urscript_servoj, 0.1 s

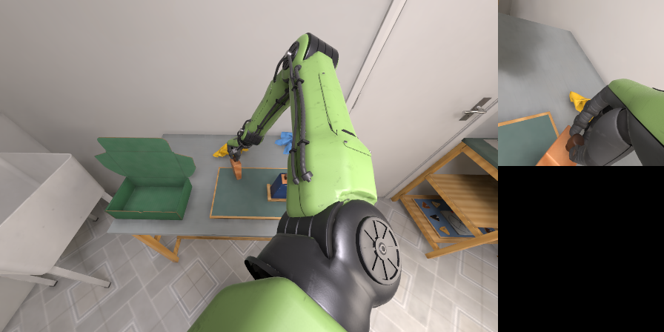R joints -58 128 99 -17 137, 513 -430 158, 0 0 -100, 98 -18 0, 8, tips 14 35 124, 24 60 126, 6 56 125, -10 42 57. Torso joints 772. Base. Head -49 49. Camera 101 -59 725, 44 -50 -75, -75 -66 0
servoj([-1.0204, 2.2417, 1.7219, -0.2943, 2.3911])
rq_move(234)
set_thumb([0.014, 0.035, 0.124])
set_index([0.024, 0.060, 0.126])
set_middle([0.006, 0.056, 0.125])
set_ring([-0.010, 0.042, 0.057])
set_torso([0.772])
set_base([0.000, 0.000, 0.0000])
set_head([-0.8501, 0.8505])

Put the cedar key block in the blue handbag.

servoj([-1.0249, 2.2435, 1.7183, -0.2928, 2.3932])
rq_move(255)
set_thumb([0.017, 0.050, 0.119])
set_index([0.022, 0.050, 0.122])
set_middle([0.006, 0.054, 0.123])
set_ring([-0.010, 0.042, 0.056])
set_base([0.000, 0.000, -0.0003])
